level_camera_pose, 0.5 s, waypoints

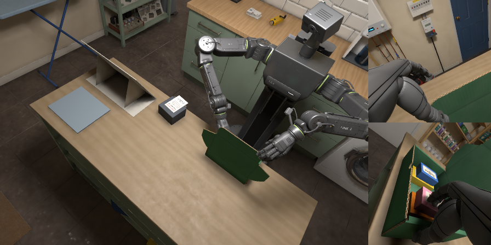R 328 1012 651, 2 98 -17, 45 -16 -88, 59, tips 13 4 105, 18 75 105, 4 75 105, -11 75 102, -23 77 91. L 403 753 444, -41 91 9, 62 21 75, 74, tips 13 4 104, 18 -82 105, 3 -83 105, -10 -83 102, -23 -81 89. Base. Camera 1918, 9 81 58, 99 -12 0
R582753413502598483545484412059t500500500i500500500m500500500r500500500l500500500 L601688361459591509562521575074t500500500i500500500m500500500r500500500l500500500 B500500500

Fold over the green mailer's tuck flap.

R582755413501599485545486412057i501497501m500499502l500501500 L600690360459591509562521575067t500494500i500505500m500505500r500504500l500505502
